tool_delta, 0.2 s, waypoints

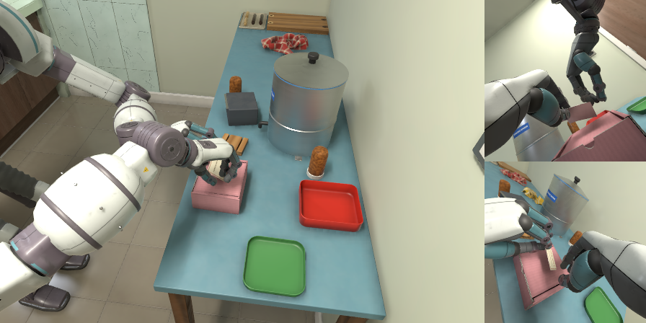R -41 636 623, 13 99 11, 82 -17 55, 14, tips 22 41 153, 30 75 154, 6 76 154. L -61 625 711, 90 43 -12, -41 90 12, 0, tips 20 -50 152, 28 -64 154, 6 -67 154. Base. Camera 759, 2 68 73, 100 -4 0

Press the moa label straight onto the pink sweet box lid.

R511502507518499505497t500502500i500500500m500500500 L505509509505495512500t505479492i501514494m501507496 B500500500
